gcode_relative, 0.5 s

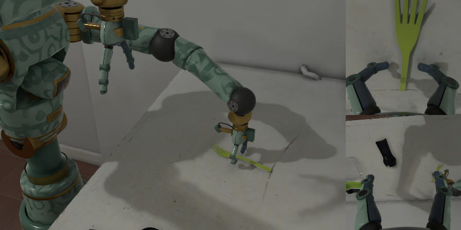R 343 -102 323, 0 0 -100, 0 100 0, 83, tips 0 -50 96, 0 49 97. L 539 131 7, 7 -2 -100, 21 98 0, 37, tips 0 24 85, 0 -23 84. Camera 601 -523 555, -30 79 -54, 94 35 -1

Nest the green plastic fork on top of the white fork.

T2 G91 G1 X-7.1 Y1.2 Z31.8 A0.0 B0.0 C0.0 S37.0
